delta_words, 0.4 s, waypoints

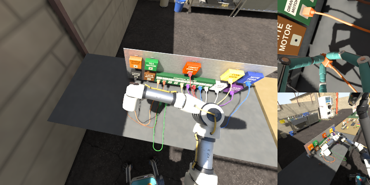R 47 684 381, 30 70 65, -30 71 -63, 9, tips 0 -5 197, 13 5 199, -12 5 200. Base. Camera 735, 0 89 46, 100 0 0

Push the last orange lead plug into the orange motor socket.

R left 33 up 99 away 10 tipaway 4 ccw 8 tipright 1 open 1t500512496i476489490m524488490 B500500500
